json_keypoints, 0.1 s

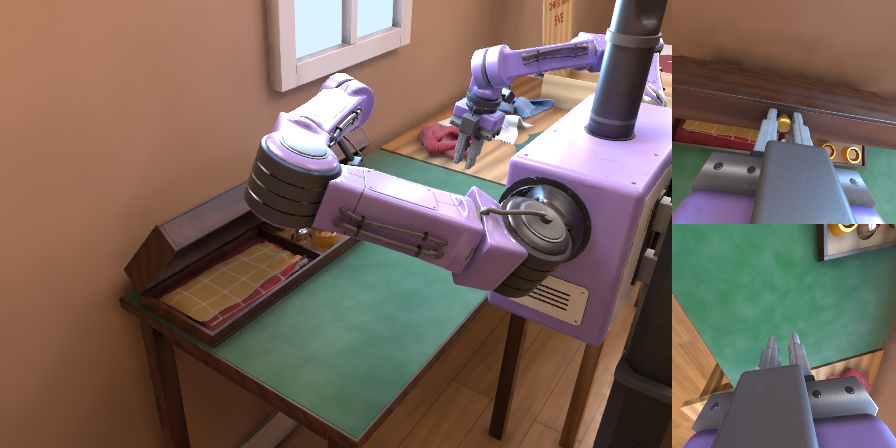R 375 -241 142, 17 0 -98, 98 0 17, 17. L 563 125 201, 66 0 -75, 0 -100 0, 22. Base. Camera -137 888 692, 52 -69 -51, -79 -61 0
{"right": {"points": [354.0, -241.1, 259.9, 356.5, -241.0, 138.5, 393.0, -241.0, 145.0]}, "left": {"points": [484.5, 124.0, 291.6, 563.4, 103.7, 201.0, 563.2, 145.4, 201.1]}, "base": [0.0, 0.0, 0.000]}

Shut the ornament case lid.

{"right": {"points": [353.3, -240.5, 260.5, 356.0, -240.5, 139.1, 392.5, -240.5, 145.6]}, "left": {"points": [453.2, 125.3, 267.9, 537.5, 107.8, 182.4, 537.4, 143.4, 182.4]}, "base": [-0.1, 0.0, 0.000]}
